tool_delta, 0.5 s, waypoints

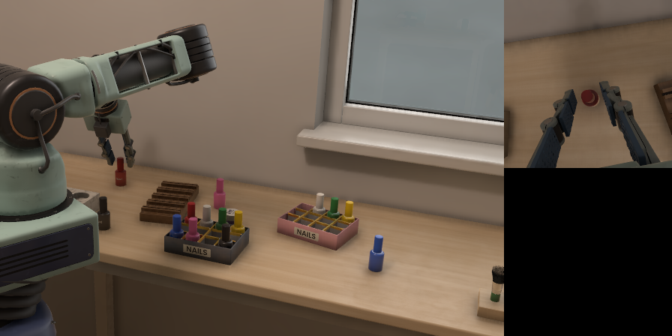R -309 561 1585, 8 86 50, 98 1 -18, 40. Camera 637, 2 34 94, 100 -4 0

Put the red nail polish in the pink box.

R500500500500500500460
